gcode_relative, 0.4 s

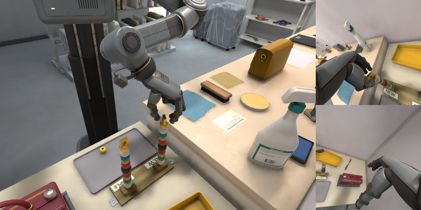R 549 -130 551, 0 0 -100, 100 0 0, 96, tips 17 -13 122, 29 106 123, 6 107 125, -18 107 121. L 582 231 245, -1 0 -100, -27 -96 0, 25, tips 17 -26 124, 25 -68 125, 6 -67 125, -13 -40 67. Base. Camera 977 97 606, -76 22 -61, 24 97 4

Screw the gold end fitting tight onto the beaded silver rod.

T2 G91 G1 X-0.4 Y1.3 Z0.1 A-0.2 B0.0 C-2.8 S10.1
T2 M100 (thumb) 0.1 -4.3 -0.6
T2 M100 (index) -0.2 3.6 -0.9
T2 M100 (middle) 0.0 2.8 -0.9
T2 M100 (ring) 0.0 1.0 -0.2
